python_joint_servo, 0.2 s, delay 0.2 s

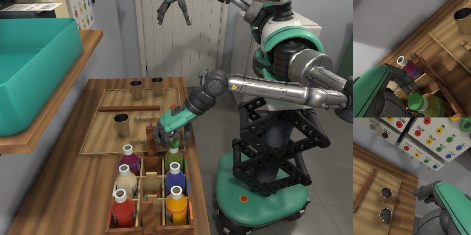R joints 126 25 -76 100 -99 100 -107, 484 -4 371, 0 0 -100, 100 0 0, 96, tips 15 -12 123, 21 106 124, 4 106 125, -13 107 122, -28 104 102. L joints 91 116 -75 120 86 -58 17, 397 503 173, -2 0 -100, -98 -18 2, 41, tips 15 -19 124, 24 -75 125, 7 -75 125, -10 -40 65, -22 -39 59. Torso joints 192. Base. Camera 299 1026 641, 14 -80 -58, -99 -17 0
right.servo_j([2.197, 0.438, -1.331, 1.742, -1.733, 1.749, -1.875])
right.gripper.move(0.096)
right.move_thumb(0.015, -0.012, 0.123)
right.move_index(0.021, 0.106, 0.124)
right.move_middle(0.004, 0.106, 0.125)
right.move_ring(-0.013, 0.107, 0.122)
right.move_little(-0.028, 0.104, 0.102)
left.servo_j([1.585, 2.018, -1.311, 2.086, 1.506, -1.018, 0.304])
left.gripper.move(0.041)
left.move_thumb(0.015, -0.019, 0.124)
left.move_index(0.024, -0.075, 0.125)
left.move_middle(0.007, -0.075, 0.125)
left.move_ring(-0.010, -0.040, 0.065)
left.move_little(-0.022, -0.039, 0.059)
torso.move(0.192)
base.move(0.000, 0.000, 0.000)

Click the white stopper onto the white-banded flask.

left.servo_j([1.592, 2.017, -1.276, 2.085, 1.526, -1.055, 0.301])
left.gripper.move(0.042)
left.move_middle(0.006, -0.075, 0.125)
left.move_ring(-0.010, -0.040, 0.066)
